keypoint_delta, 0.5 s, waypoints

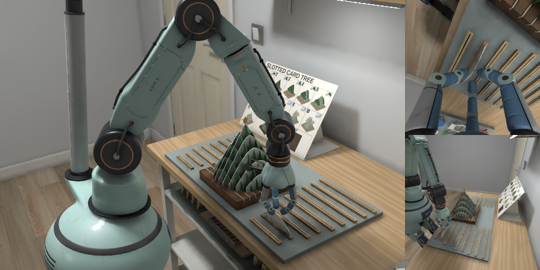R 175 715 994, 0 100 0, 86 0 50, 19, tips 0 -17 146, 15 9 146, -15 9 146. Base. Camera 797, -2 43 90, 100 5 0

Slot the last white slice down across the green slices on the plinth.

R501518500515500509482501490t500510500i493496500m507497500 B500500500
